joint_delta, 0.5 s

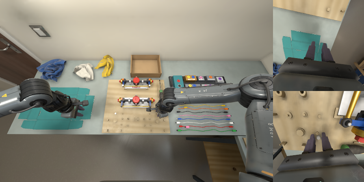R joints 88 30 -126 111 -56 -14 -118, 372 -163 24, 0 0 -100, 97 25 0, 24. L joints 111 68 -125 129 -74 -3 -122, 348 331 171, 0 0 -100, -100 1 0, 25. Torso joints 678. Base. Head 0 66. Camera 219 0 768, 41 0 -91, 0 -100 0

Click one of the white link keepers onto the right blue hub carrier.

R500500500500500500500476 B500500500
